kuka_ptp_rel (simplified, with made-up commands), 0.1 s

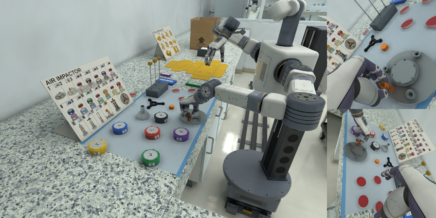R joints 112 48 -74 135 93 -80 56, 369 -80 224, 0 0 -100, 81 59 0, 96, tips 15 -12 123, 23 106 124, 6 106 125, -10 40 66, -21 39 60. L joints 94 70 -98 114 91 -43 -2, 524 234 47, 6 -6 -100, -70 71 -9, 6, tips 15 -34 124, 24 -57 125, 6 -53 125, -10 -43 56, -22 -42 51. Torso joints 549. Base. Camera 589 1097 567, 6 -87 -49, -100 -7 0

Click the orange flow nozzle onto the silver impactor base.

R: PTP_REL {A1 -0.10, A2 0.00, A3 -0.08, A4 -0.01, A5 -0.12, A6 0.06, A7 -0.04}
L: PTP_REL {A1 0.96, A2 -0.20, A3 -2.00, A4 -0.17, A5 -0.04, A6 1.13, A7 -0.06}
L: GRIP(0.0)
